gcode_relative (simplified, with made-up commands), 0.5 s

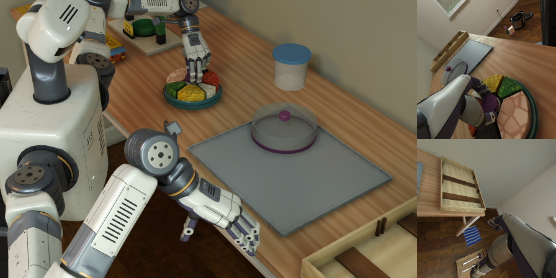R 437 -331 334, 0 0 -100, 100 0 0, 96, tips 15 -12 123, 21 106 124, 4 106 125, -13 107 122, -28 104 102. L 270 649 71, 0 0 -100, -42 91 0, 35, tips 16 -20 124, 24 -71 126, 6 -70 126, -10 -43 56, -22 -41 51. Base. Camera 507 -1153 1156, -8 80 -59, 100 10 -1

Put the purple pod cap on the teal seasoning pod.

T2 G91 G1 X0.0 Y0.0 Z0.0 A0.0 B0.0 C0.0 S45.2
T2 M100 (thumb) -2.4 30.4 6.9
T2 M100 (index) 1.2 -18.5 2.8
T2 M100 (middle) 0.4 -18.3 4.1
